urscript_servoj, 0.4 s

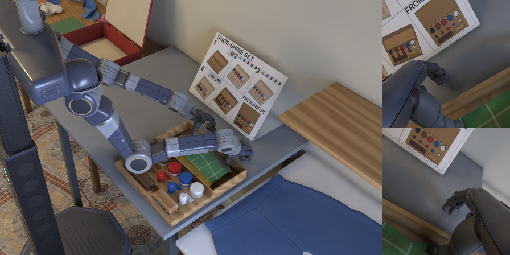R joints 34 35 -7 61 30 -67 -35, 585 -393 23, 1 11 -99, 100 8 2, 63, tips 16 8 124, 24 85 125, 6 86 125, -10 40 66, -21 39 59. L joints -36 59 -45 28 4 -60 74, 566 -204 23, 1 -9 -100, -100 -8 -1, 75, tips 16 -2 125, 24 -92 125, 6 -92 125, -10 -40 66, -21 -39 59. Torso joints 664. Base. Camera -294 -1252 1290, 45 59 -67, 82 -58 4
servoj([0.5996, 0.6091, -0.1245, 1.0649, 0.5281, -1.1652, -0.6090]) # right
rq_move(88) # right
set_thumb([0.016, 0.008, 0.124]) # right
set_index([0.024, 0.085, 0.125]) # right
set_middle([0.006, 0.086, 0.125]) # right
set_ring([-0.010, 0.040, 0.066]) # right
set_little([-0.021, 0.039, 0.059]) # right
servoj([-0.6306, 1.0250, -0.7908, 0.4829, 0.0613, -1.0456, 1.2996]) # left
rq_move(56) # left
set_thumb([0.016, -0.002, 0.125]) # left
set_index([0.024, -0.092, 0.125]) # left
set_middle([0.006, -0.092, 0.125]) # left
set_ring([-0.010, -0.040, 0.066]) # left
set_little([-0.021, -0.039, 0.059]) # left
set_torso([0.664])
set_base([0.000, 0.000, 0.0000])

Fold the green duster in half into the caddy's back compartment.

servoj([0.6083, 0.6097, -0.1199, 1.0515, 0.5370, -1.1571, -0.6285]) # right
rq_move(91) # right
set_thumb([0.015, 0.009, 0.123]) # right
servoj([-0.6027, 0.9950, -0.7989, 0.5415, 0.0485, -1.0678, 1.3021]) # left
rq_move(57) # left
set_thumb([0.015, -0.003, 0.124]) # left
set_base([0.000, 0.000, 0.0005])
